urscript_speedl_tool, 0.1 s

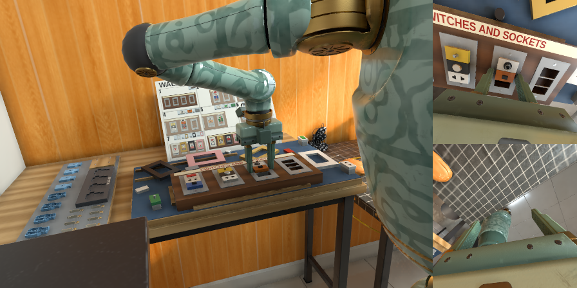R 693 294 825, 0 100 0, 99 0 -12, 110. L 89 341 733, 0 100 0, 97 0 23, 48. Base. Camera 408, -3 34 94, 100 8 0

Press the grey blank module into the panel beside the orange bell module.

speedl(in_tool([0.000, 0.000, 0.000, 0.00, 0.00, 0.00]), a=5) # right
rq_move(0) # right
speedl(in_tool([0.001, 0.000, -0.080, 0.00, 0.00, 0.00]), a=5) # left
rq_move(145) # left
set_base([0.000, 0.000, 0.00])
